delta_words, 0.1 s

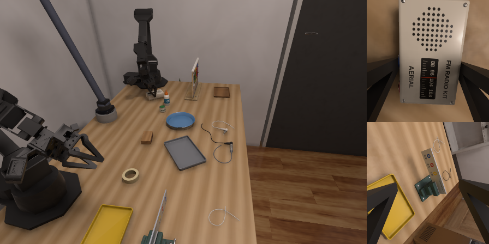R -225 360 370, 77 64 -7, 56 -72 -40, 66. L -192 530 1113, 16 98 9, 43 1 -90, 59. Camera 558, -1 55 83, 100 2 0

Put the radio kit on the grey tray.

R right 8 up 2 away 16 tipnear 7 ccw 9 tipleft 4 L right 1 up 24 near 4 tipnear 1 cw 1 close 10
